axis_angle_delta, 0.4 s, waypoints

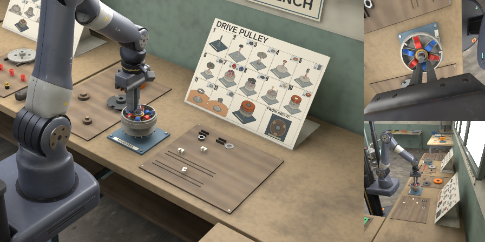R 413 13 99, -1 0 -100, -100 -5 1, 13. Base. Camera -681 -969 1000, 68 49 -54, 61 -79 5

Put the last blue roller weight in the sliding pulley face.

position: 0.0 0.0 -0.5; rotation: 0.09 -0.98 0.17 0.1; gripper: 0.8
base: 0.0 0.0 0.0
